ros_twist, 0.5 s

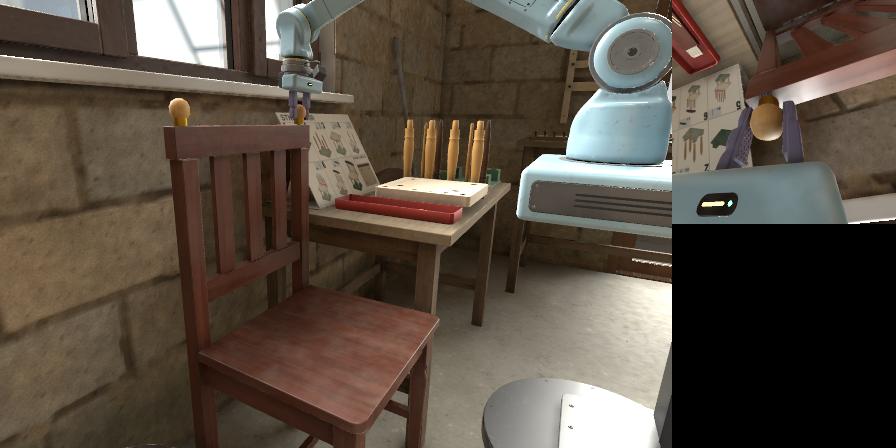R 713 57 902, 1 7 -100, 11 99 7, 32. Camera 115 872 892, 49 -83 -25, -86 -51 1

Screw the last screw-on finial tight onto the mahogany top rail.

twist: {linear: {x: 0.024, y: -0.019, z: 0.002}, angular: {x: 0.01, y: 0.00, z: -1.99}}
gripper: {position: 0.025}
